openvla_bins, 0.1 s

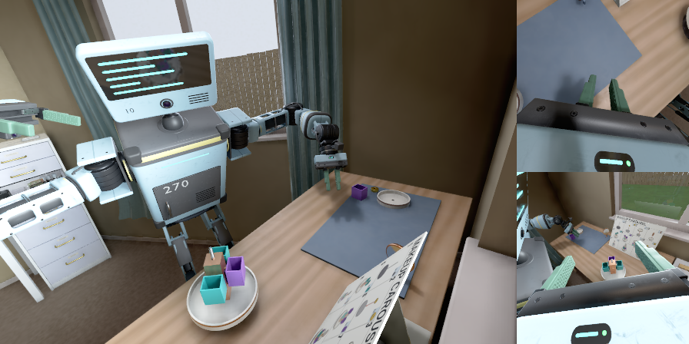R -419 -97 470, 98 18 9, 2 34 -94, 110. L 276 56 850, 6 98 -17, -99 8 12, 25. Base. Camera 589, -14 -90 -40

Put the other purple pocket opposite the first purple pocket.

128 128 128 128 128 128 255 140 123 139 126 116 123 51 128 128 128
